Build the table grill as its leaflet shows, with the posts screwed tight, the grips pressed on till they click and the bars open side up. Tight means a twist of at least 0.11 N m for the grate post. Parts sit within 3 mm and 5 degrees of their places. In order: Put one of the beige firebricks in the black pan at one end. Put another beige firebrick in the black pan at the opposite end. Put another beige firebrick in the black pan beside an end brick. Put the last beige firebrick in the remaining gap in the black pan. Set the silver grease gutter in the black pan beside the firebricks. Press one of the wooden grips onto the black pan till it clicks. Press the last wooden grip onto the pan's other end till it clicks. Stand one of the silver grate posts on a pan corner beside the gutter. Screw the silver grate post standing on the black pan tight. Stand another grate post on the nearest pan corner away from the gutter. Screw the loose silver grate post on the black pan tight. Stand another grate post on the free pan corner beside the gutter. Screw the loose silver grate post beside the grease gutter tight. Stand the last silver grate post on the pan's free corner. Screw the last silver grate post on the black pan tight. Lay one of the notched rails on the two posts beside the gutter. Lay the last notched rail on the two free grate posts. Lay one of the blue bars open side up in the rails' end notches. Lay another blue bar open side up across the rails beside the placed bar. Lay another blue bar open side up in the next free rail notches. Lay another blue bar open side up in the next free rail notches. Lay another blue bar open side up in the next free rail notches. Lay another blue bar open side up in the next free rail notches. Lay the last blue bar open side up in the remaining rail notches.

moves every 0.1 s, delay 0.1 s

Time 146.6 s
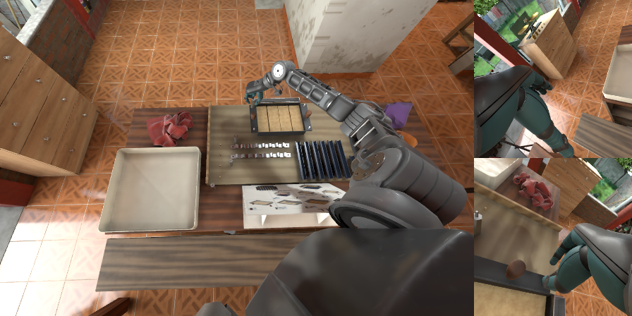C568 R517673395500600500402500520011t516529624i515566625m506544574r490540566e595611324 L373584185501600500577499436096t515512623i521394624m504394625r487393622e429595114 E450568

R506501518
R500500521t499499500i499496499
R492500516i500493499
R484500505
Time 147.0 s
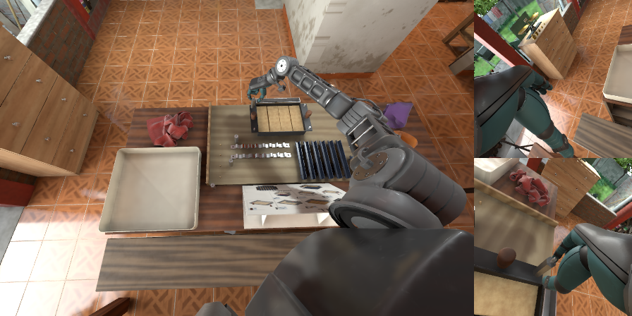C568 R519673402500600500402500520013t515528624i515567625m506544574r490540566e588611327 L373584185501600500577499436096t515512623i521394624m504394625r487393622e429595114 E450568

R482500496i500499500
R487500488i500501500
R493500482
R501501479t505504500
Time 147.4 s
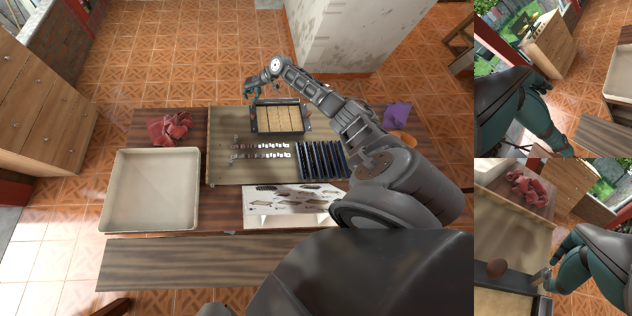C568 R513673400500600500402500520017t509523624i515566625m506544574r490540566e589612326 L373584185501600500577499436096t515512623i521394624m504394625r487393622e429595114 E450568

R508501482t509507500e522494493
R515500493t506508499
R518499505t501502500
R513500513t499499500
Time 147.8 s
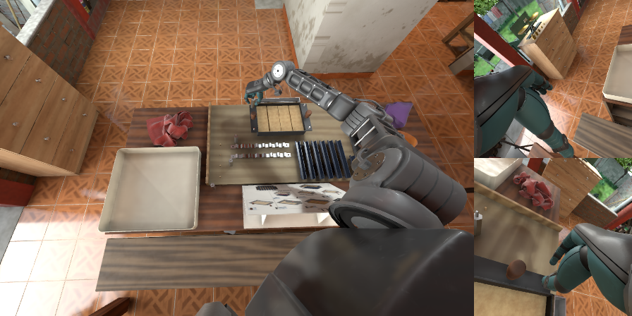C568 R517673395500600500402500520012t516528624i516566625m506544574r490540566e595610324 L373584185501600500577499436096t515512623i521394624m504394625r487393622e429595114 E450568

R506500518
R500499521t499499500
R493500517i499494499
R484501505
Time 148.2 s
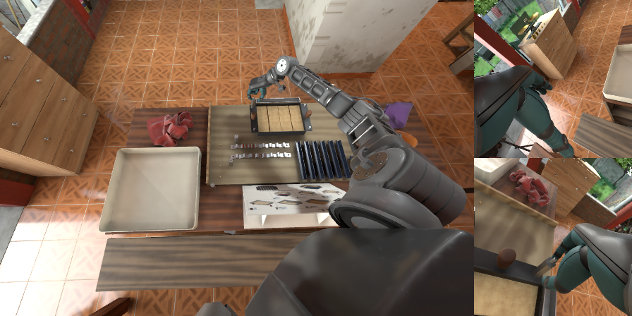C568 R519673402499600500402500520014t516527624i515569626m506544574r490540566e591610326 L373584185501600500577499436096t515512623i521394624m504394625r487393622e429595114 E450568

R481501496i500499500
R487500488
R494500481
R501501479t505504500
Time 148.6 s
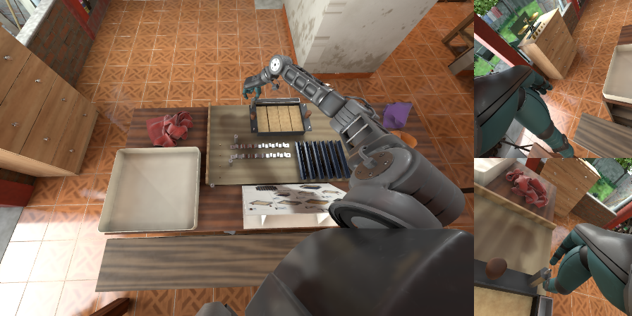C568 R513673400500600500402500520017t509523625i516566625m506544574r490540566e589611326 L373584185501600500577499436096t515512623i521394624m504394625r487393622e429595114 E450568

R508501482t508507500
R515499494t505507499
R518499505t501501500
R513500513t499499500
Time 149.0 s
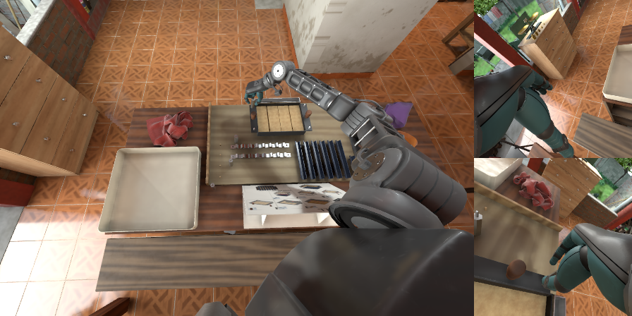C568 R517673395500600500402500520012t516528624i516566625m506544574r490540566e595610324 L373584185501600500577499436096t515512623i521394624m504394625r487393622e429595114 E450568

R506500517
R499500517
R492500511i499494499
R491501503i499495499
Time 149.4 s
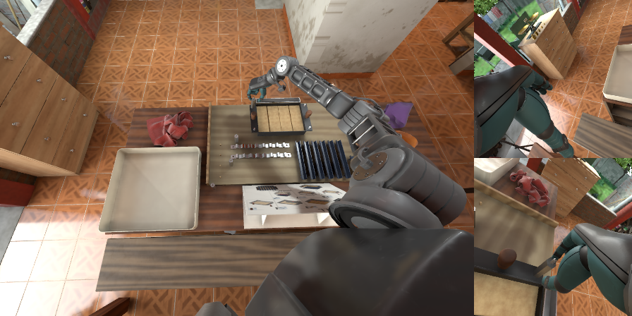C568 R518673401500600500402500520014t515527625i515568626m506544574r490540566e590610326 L373584185501600500577499436096t515512623i521394624m504394625r487393622e429595114 E450568

R496500500i500499500
hold
hold
R492500501
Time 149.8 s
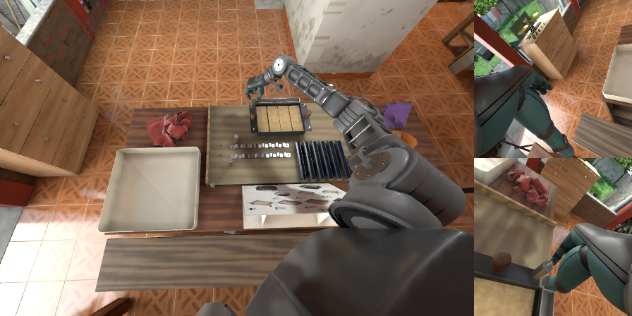C568 R517673402500600500402500520013t515527625i515566626m506544574r490540566e589611326 L373584185501600500577499436096t515512623i521394624m504394625r487393622e429595114 E450568

R486500501
R488500493
R493500483
R501501479t504506499
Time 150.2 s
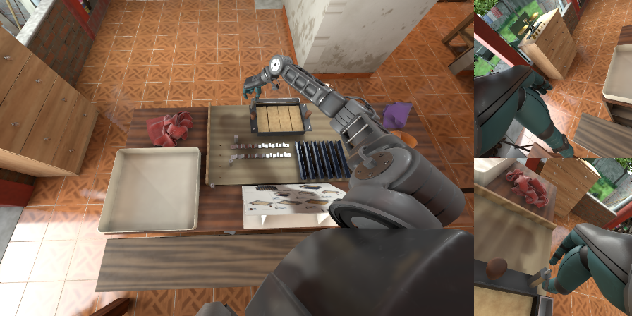C568 R513673401500600500402500520017t511522625i516566626m506544574r490540566e588611327 L373584185501600500577499436096t515512623i521394624m504394625r487393622e429595114 E450568

R508501482t507508499
R515500494t505508499
R518499505t501501500
R513500513t499499500
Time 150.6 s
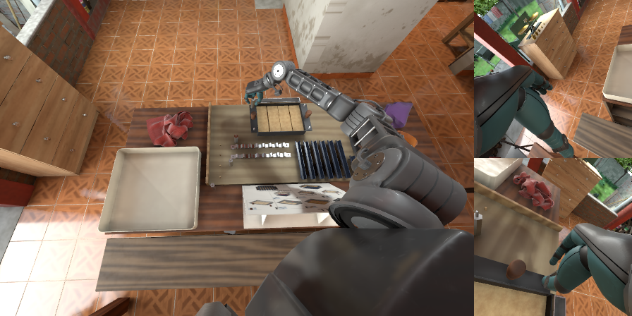C568 R517673395500600500402500520011t516529624i516566626m506544574r490540566e595610324 L373584185501600500577499436096t515512623i521394624m504394625r487393622e429595114 E450568

R506500518
R500500521
R492500517i499494498
R484501505i499496499
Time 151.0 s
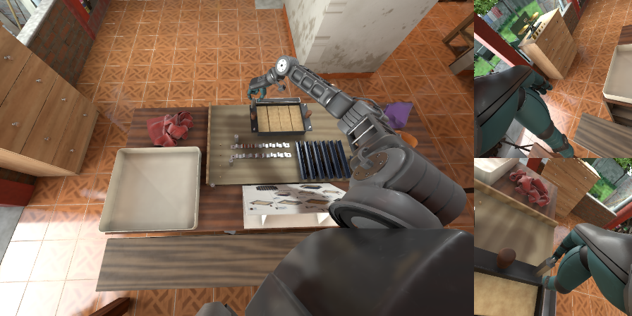C568 R519673402499600500402499520013t515528624i516569626m506544574r490540566e591610326 L373584185501600500577499436096t515512623i521394624m504394625r487393622e429595114 E450568

R482500496i500499500
R487500487
R493500482t501501500
R502501483
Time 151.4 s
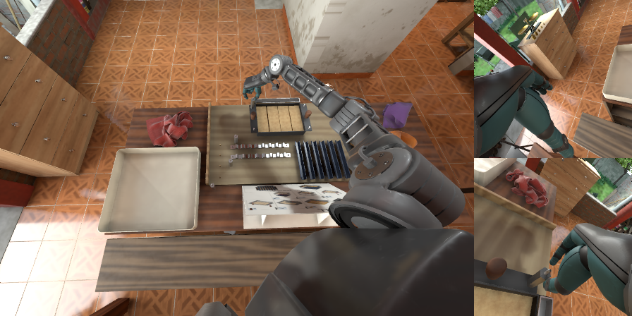C568 R513673401500600500402500520016t510524624i515566625m506544574r490540566e587611327 L373584185501600500577499436096t515512623i521394624m504394625r487393622e429595114 E450568

R509501489t509507500e516494496
R509500501t507508500
R506499509t502503500
R501500506t499500500
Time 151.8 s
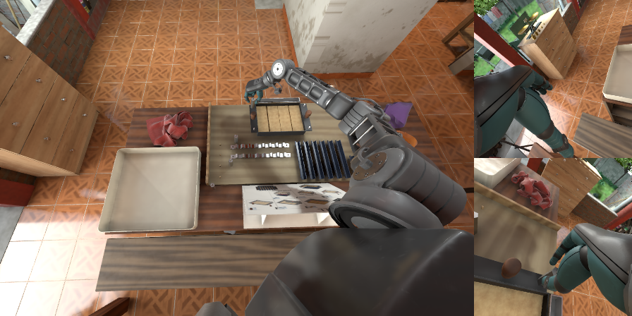C568 R516673397500600500402500520012t517528624i516566625m506544574r490540566e593610325 L373584185501600500577499436096t515512623i521394624m504394625r487393622e429595114 E450568

Rt498498500i499500500
hold
Rt499505500i500495500
hold
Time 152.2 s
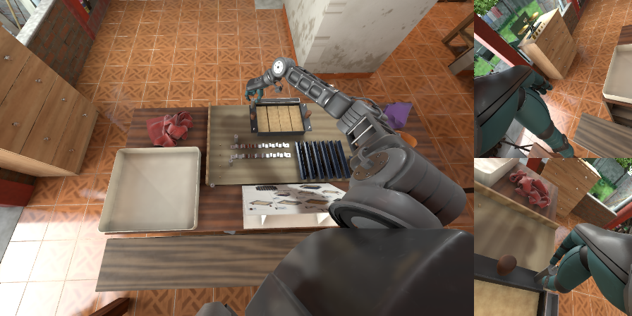C568 R516673399500600500402500520011t515528625i515565626m506544574r490540566e591610326 L373584185501600500577499436096t515512623i521394624m504394625r487393622e429595114 E450568

Rt500506500i501494500
Rt500500499i500494500
Rt501508498i501493498
Rt502523492i503480492m501500498r500500498
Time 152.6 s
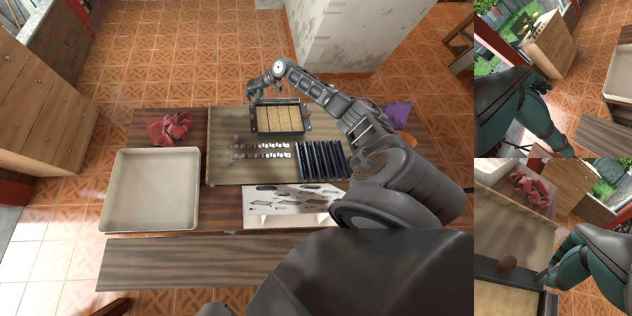C568 R516673399500600500402500520007t515530625i515561626m506544574r490540566e592610326 L373584185501600500577499436096t515512623i521394624m504394625r487393622e429595114 E450568

Rt504535485i506469484m501500497r500500497
Rt505538481i507467481m500500497r500500497
Rt505538482i507466481m500500497r500500497
Rm500500497r500500497
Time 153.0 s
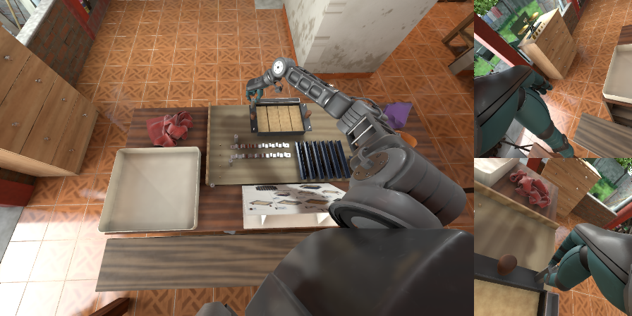C568 R516673399500600500402500520004t515533624i516559625m506544571r490540563e591610326 L373584185501600500577499436096t515512623i521394624m504394625r487393622e429595114 E450568

Rm500500497r500500497
Rm500500497r500501497
hold
R500500500500502500500m500500497r500501498
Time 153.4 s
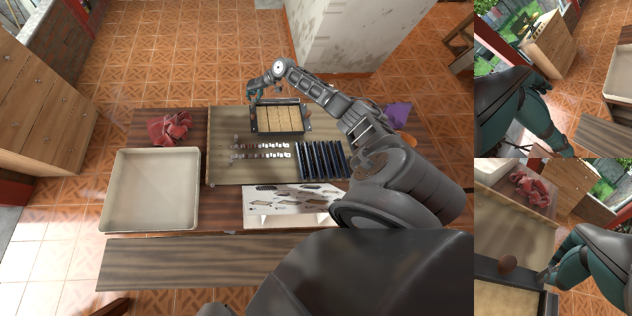C568 R516673399500600500402500520004t515533624i516559625m507544567r490541558e591610326 L373584185501600500577499436096t515512623i521394624m504394625r487393622e429595114 E450568

R500500501500512500500
R500500501500523500500t506537481m500500497r500501498
R500500501501528500500
R500500501501529500500
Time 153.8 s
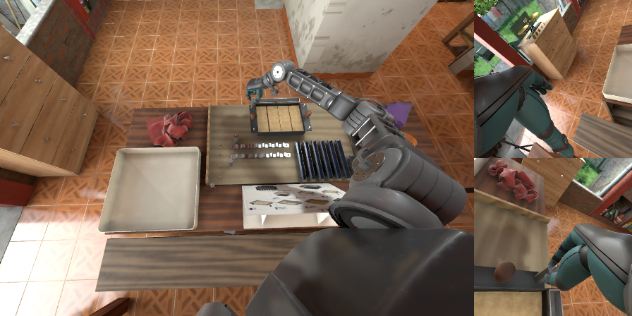C568 R516673399500600500409500542004t515533624i516559625m507545564r490542557e595609325 L373584185501600500577499436096t515512623i521394624m504394625r487393622e429595114 E450568

R500500500500529500500
R500500500500529500500
R500500500500530500500e497515490
R500500500500530500500
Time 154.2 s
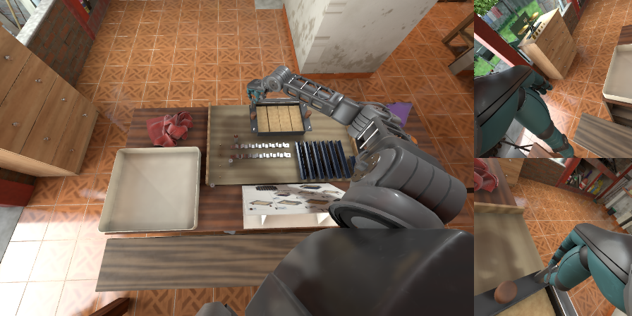C568 R516673399500600500440500580004t513533624i516559625m507544563r490542556e598612321 L373584185501600500577499436096t515512623i521394624m504394625r487393622e429595114 E450568

R501500501500529500500
R501500501500528500500t510537482m500501499r500501500
R501500501500521499500
R502500501500514499500t514537482
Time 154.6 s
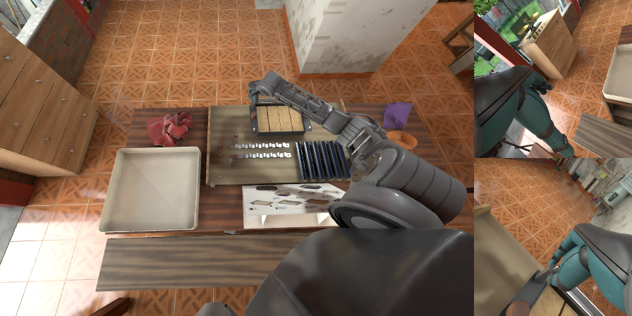C568 R516673399499600500472500596003t508534623i517559625m507545563r490543556e594618318 L373584185501600500577499436096t515512623i521394624m504394625r487393622e429595114 E450568

R502500501500511499500
R502500500500510499500
R501500500500497500500t517537482
hold
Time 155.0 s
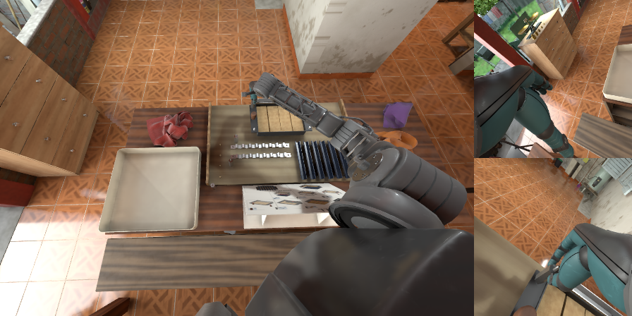C568 R516673399499600500485500599003t508534623i517559625m507545562r490543556e590621317 L373584185501600500577499436096t515512623i521394624m504394625r487393622e429595114 E450568

hold
hold
Rt517538481
Rt512526490i503477490
Rt503506498i500494498
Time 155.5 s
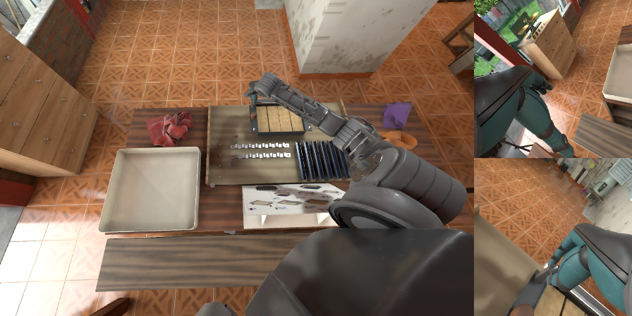C568 R516673399499600500479500598004t510533624i517559625m507545562r490543556e592620317 L373584185501600500577499436096t515512623i521394624m504394625r487393622e429595114 E450568

Rt500499500i501501500
Rt501497500i501503500
Rt501493500i500506500m500500501r500500501
Rt504493500i499508500m500499505r500498505
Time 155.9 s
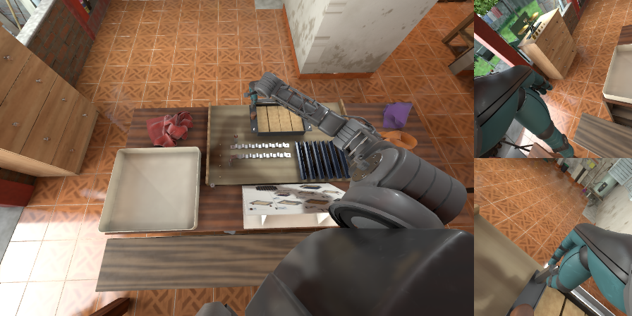C568 R516673399499600500479500598008t509531624i517562625m507545562r490543556e592620317 L373584185501600500577499436096t515512623i521394624m504394625r487393622e429595114 E450568

Rt504496500i498507500m500498507r500499505
Rt504500500i499501500m500498508r500499505
R500500500500494500500m500500506r500499505
R500500500500476500500m500500502
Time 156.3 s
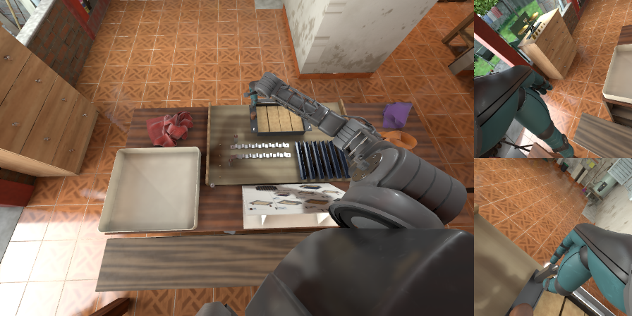C568 R516673399499600500478500598015t514525624i515569625m507543571r490542562e592620317 L373584185501600500577499436096t515512623i521394624m504394625r487393622e429595114 E450568

R500500500500461500500m500500502r500499503
R500499501500458500500i499500500
R500499501500461501500
R500499501500464501500m499500501e501480514
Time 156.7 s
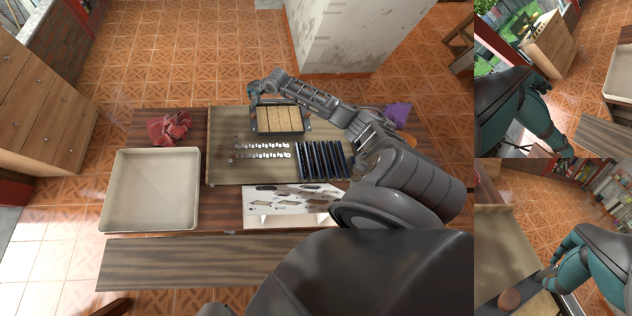C568 R516674399500600500437501578014t514526624i515568625m507543573r490540566e598611321 L373584185501600500577499436096t515512623i521394624m504394625r487393622e429595114 E450568

R501499500500465501500
R500499501500465501500
R499500500500463500500
R499500499500459500500
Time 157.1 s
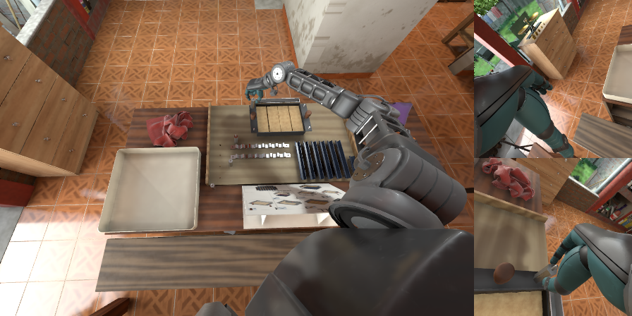C568 R516673399500600500406500535014t514526624i515568625m506543574r490540566e595607326 L373584185501600500577499436096t515512623i521394624m504394625r487393622e429595114 E450568

R500500499500457500500
R500499500500470500500
R501499500
R503501500500498499500
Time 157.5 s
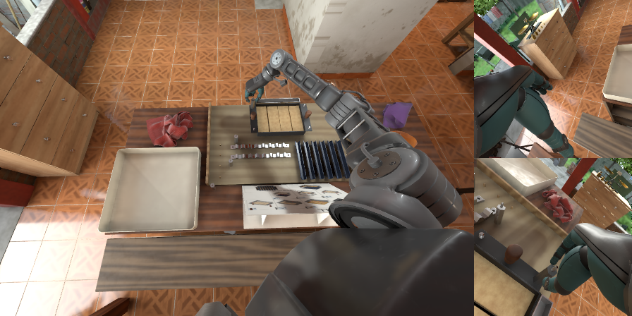C568 R516673399499600500402499480014t514526624i515568625m506543574r490540566e581608331 L373584185501600500577499436096t515512623i521394624m504394625r487393622e429595114 E450568

R502501500
hold
Rt500503501i500495500
hold
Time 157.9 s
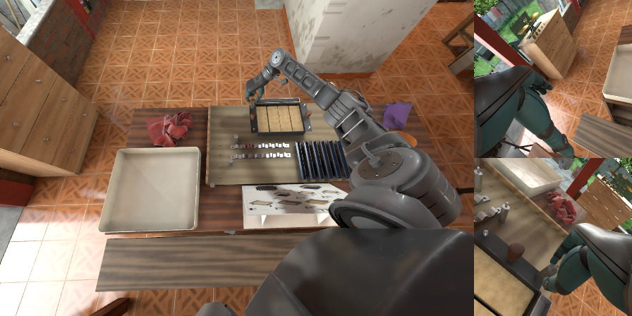C568 R517673399500600500402500478014t514526624i515568625m506543574r490540566e581608331 L373584185501600500577499436096t515512623i521394624m504394625r487393622e429595114 E450568

Rt500504500i500494500
Rt501506500i501494500
Rt500505500i500496500
Rt500505500i500499500
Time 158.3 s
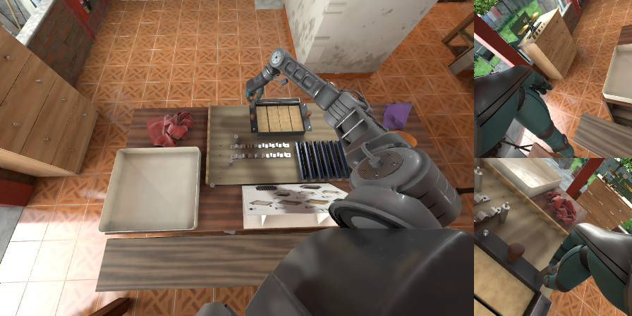C568 R517673399500600500402500478006t515531625i515562626m506543574r490540566e581608331 L373584185501600500577499436096t515512623i521394624m504394625r487393622e429595114 E450568

Rt500506498i501491497
Rt502519493i504477491m500500498r500500498
Rt504531485i507465483m501500497r500500497
Rt505535482i508463480m501500497r500500497
Rt505535483i508463480m500500497r500500497
Rm500500497r500500497
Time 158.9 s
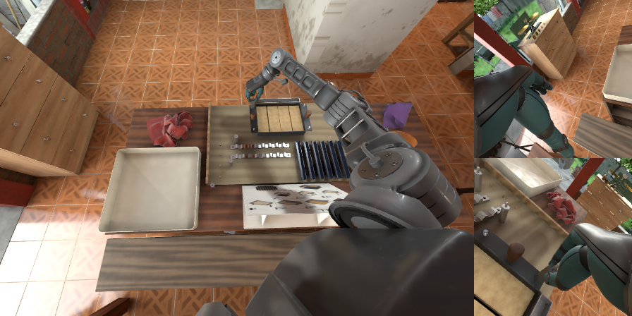C568 R517673399500600500402500478003t515534624i515560626m507543571r490540563e581608331 L373584185501600500577499436096t515512623i521394624m504394625r487393622e429595114 E450568

Rt504535483m500500497r500500497
Rm500500497r500501497
hold
Rm500500497r500501497
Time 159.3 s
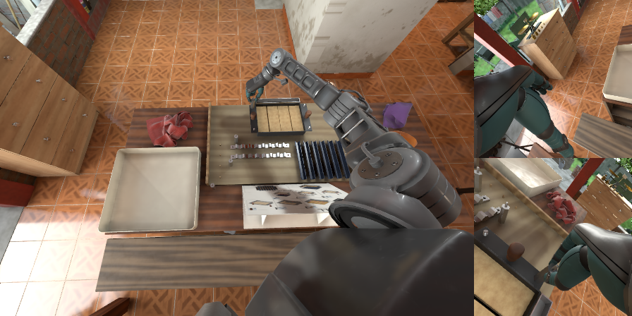C568 R516673399500600500402500479003t515534624i515560626m507543568r490541559e581608331 L373584185501600500577499436096t515512623i521394624m504394625r487393622e429595114 E450568

hold
Rm500500497r500501498
R501500500
hold
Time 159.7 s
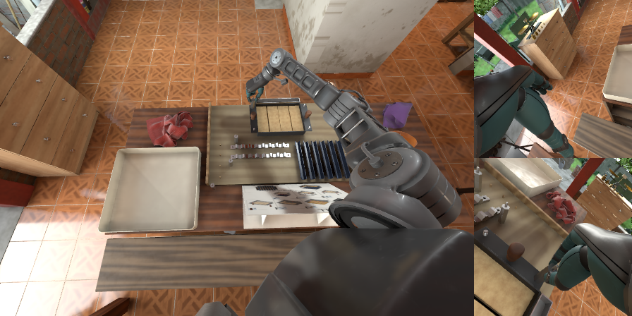C568 R517673399500600500402500479003t515534624i515560626m507544564r490542556e581608331 L373584185501600500577499436096t515512623i521394624m504394625r487393622e429595114 E450568

Rm500501499r500501500
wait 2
R501500500500513500500
R501500500500527499500
R501500500500532499500
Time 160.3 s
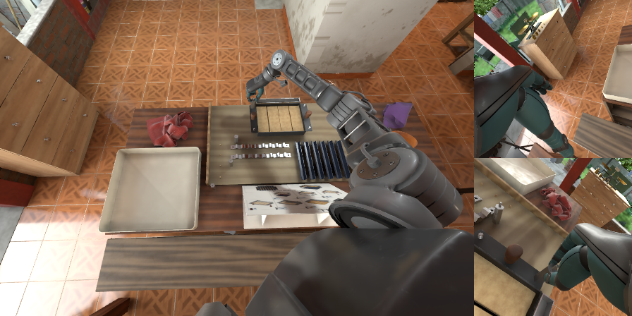C568 R517673399500600500400500498003t512534624i516560626m507545563r490543556e587608329 L373584185501600500577499436096t515512623i521394624m504394625r487393622e429595114 E450568

R502500502500532500500
R502500502501533500500t510535483
R502500503501533500500t513535483
R503499503501533500500
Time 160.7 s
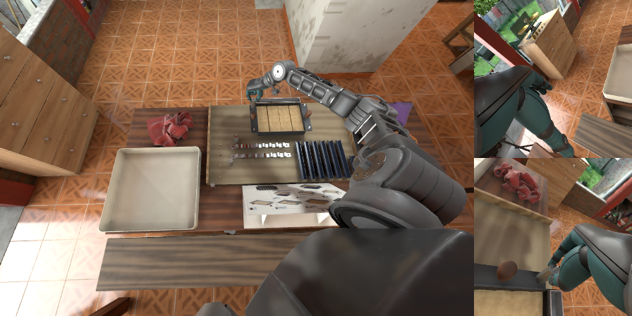C568 R516674398500600499408500539002t506535623i517558625m507545563r490543556e596607326 L373584185501600500577499436096t515512623i521394624m504394625r487393622e429595114 E450568

R504499504501531499500t518535483i506466481
R504499504501520499500t521535483
hold
R502499501500500500500t524535482
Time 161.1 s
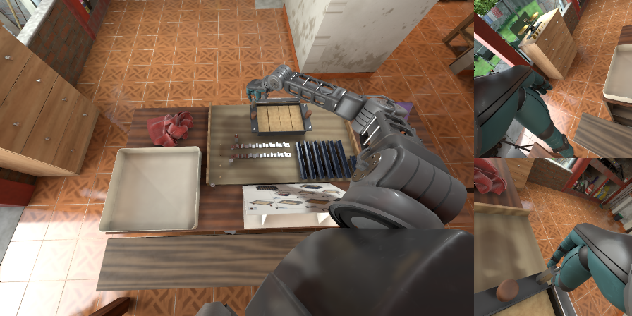C568 R516674398499600499427500568000t502535622i518556625m507545563r490543556e600605324 L373584185501600500577499436096t515512623i521394624m504394625r487393622e429595114 E450568

hold
Rt525536482i505468482
Rt526536482
hold
R501500500500500500500t527536481
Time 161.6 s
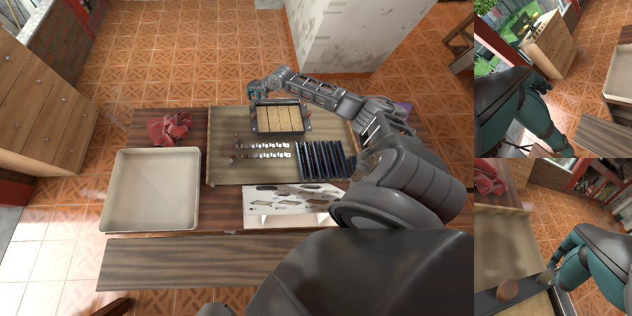C568 R515674398498600499426500567000t503535622i518556625m507545563r490543556e600605324 L373584185501600500577499436096t515512623i521394624m504394625r487393622e429595114 E450568

hold
hold
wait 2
R500500500500500500500
hold
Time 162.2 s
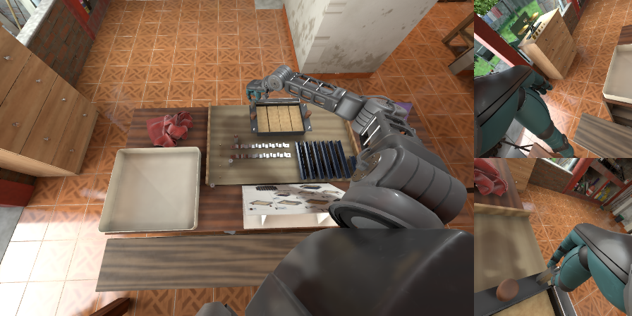C568 R515674398498600499425499566000t503535622i518556625m507545563r490543556e600605324 L373584185501600500577499436096t515512623i521394624m504394625r487393622e429595114 E450568

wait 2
Rt517525491i503477489
Rt505506499i500495498
Rt500499500i500502500
Rt502497500i501504500
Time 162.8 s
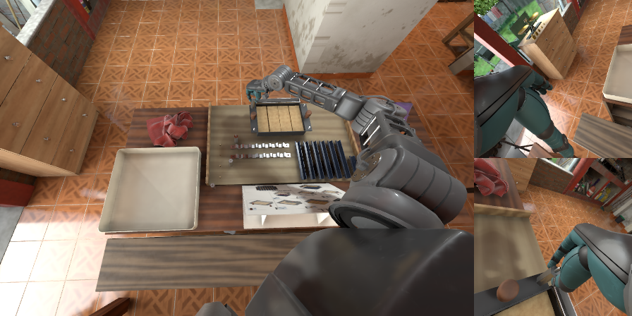C568 R515674398498600499425499566002t501533622i518557625m507545563r490543556e600605324 L373584185501600500577499436096t515512623i521394624m504394625r487393622e429595114 E450568

Rt504493500i500507500m500500501r500500501
Rt510489501i499513500m500499505r500498505
Rt512490502i497512500m500500506r500499505
Rt509496501i498505500m500500506r500499505
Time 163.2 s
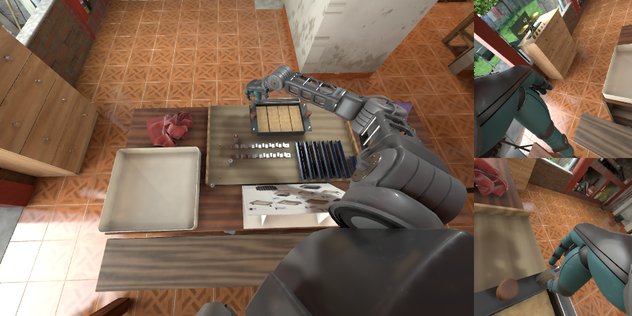C568 R515674398498600499425499566016t508525623i517568625m507544566r490542559e600605324 L373584185501600500577499436096t515512623i521394624m504394625r487393622e429595114 E450568

R499497498500501499500t504501501m499500506r500499505
R497488492
R494481483500500499500t501500500i500501500m500500503r500499503
R491483473501497499500t501499500
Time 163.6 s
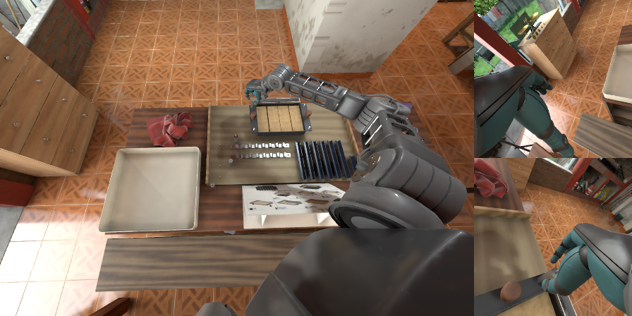C568 R515670396499600499426500567018t514523624i516570625m506544573r490541565e601604324 L373584185501600500577499436096t515512623i521394624m504394625r487393622e429595114 E450568

R487490464500495500500m500500501
R484494456500492500500
R482496451500491499500
R482498449500491499500
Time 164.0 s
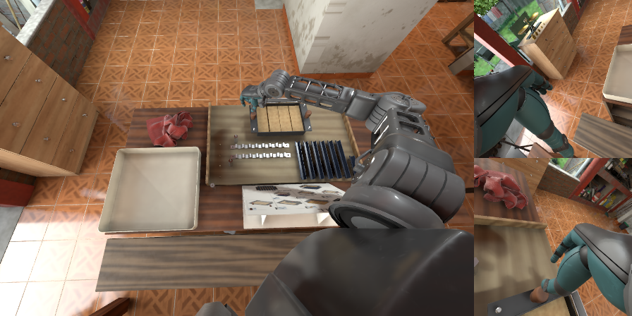C568 R509665379500600500420500560020t515523624i516572625m506544574r490540566e606599323 L373584185501600500577499436096t515512623i521394624m504394625r487393622e429595114 E450568

R482500449499492500500
R482501450499492500500
R481501450500492500500
R481501449500492500500
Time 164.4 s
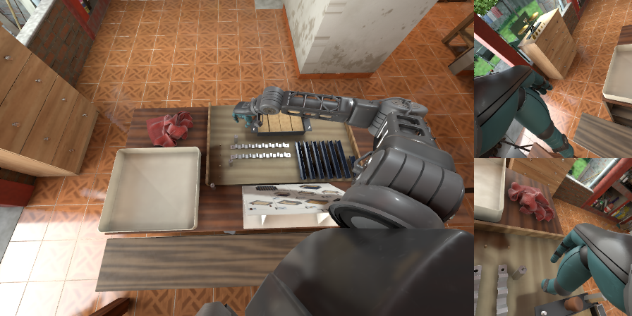C568 R501665356500600500413500550020t515523624i516572625m506544574r490540566e608601321 L373584185501600500577499436096t515512623i521394624m504394625r487393622e429595114 E450568

R482503449499492500500
R482506451500490499500i499500500
R483510453500490499500
R485514459500493500500
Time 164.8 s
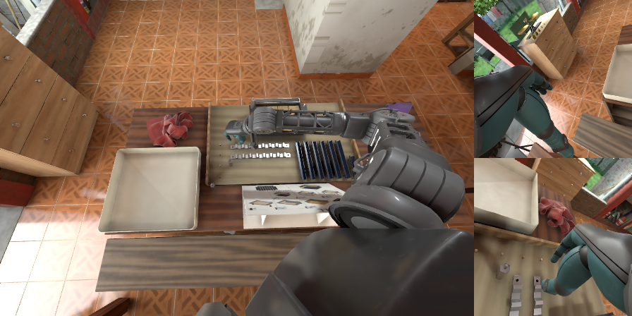C568 R494667334501600501407501538020t515523624i515572625m506544574r490540566e606608318 L373584185501600500577499436096t515512623i521394624m504394625r487393622e429595114 E450568

R489519467
R493524479499499500500
R497523490
R499513497
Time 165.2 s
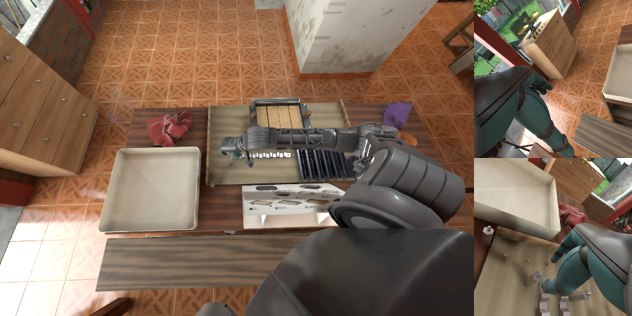C568 R490676322501600500406501533020t515522624i515572625m506544574r490540566e603617312 L373584185501600499577499436096t515512623i521394624m504394625r487393622e429595114 E450568

hold
hold
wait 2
R501510499
R501520499
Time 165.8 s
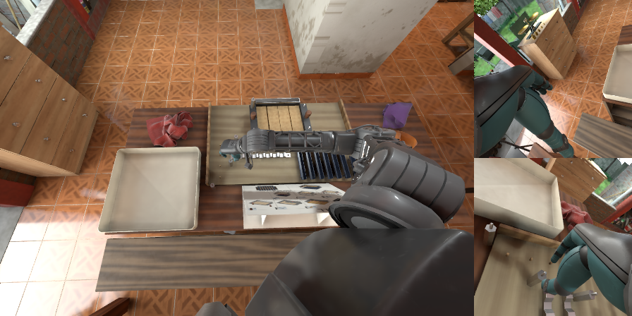C568 R489678322501600500406501533020t515522624i515572625m506544574r490540566e602619310 L373584185501600500577499436096t515512623i521394624m504394625r487393622e429595114 E450568

R501523498500500501500
R500519500
R500512501
hold
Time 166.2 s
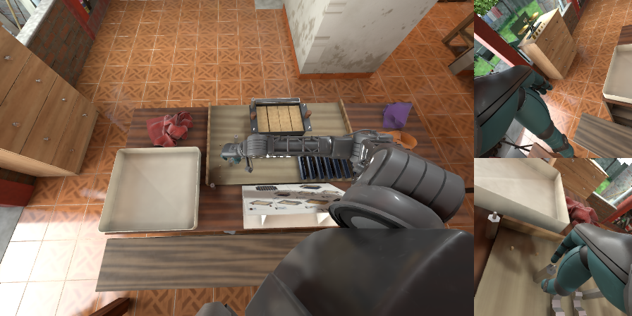C568 R490687321500600500406500533020t515522624i515572625m506544574r490540566e602621308 L373584185501600500577499436096t515512623i521394624m504394625r487393622e429595114 E450568

R500500500
Rt500505500i500495500
Rt500511500i501489500
Rt500511500i501489500
